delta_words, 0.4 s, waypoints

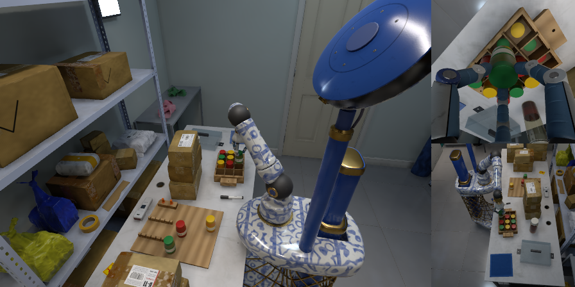R 118 862 1181, 0 100 0, -99 0 -14, 37, tips 0 -26 145, 23 13 146, -23 13 146. Base. Camera 1041, -2 56 83, 100 3 0

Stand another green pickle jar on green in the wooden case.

R down 39 tipaway 0 close 14t500513495i483489492m517490492 B500500500
